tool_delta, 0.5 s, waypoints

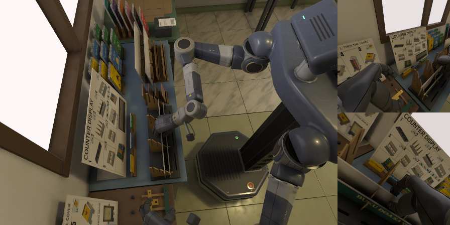R -45 879 376, -16 99 0, -98 -15 -9, 8, tips 16 37 124, 25 59 125, 10 59 125, -10 44 56, -21 38 55. L -39 749 63, 7 83 56, 97 9 -25, 57, tips 15 -11 124, 24 -82 125, 6 -83 125, -10 -40 66, -22 -39 60. Base. Camera 1750, -1 87 49, 100 1 0

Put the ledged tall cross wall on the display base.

R500501492500500500506t499496500i499502501m497502500r500498508l499500503 L500500500500500500501t500500500m500500500l500500500 B500500500
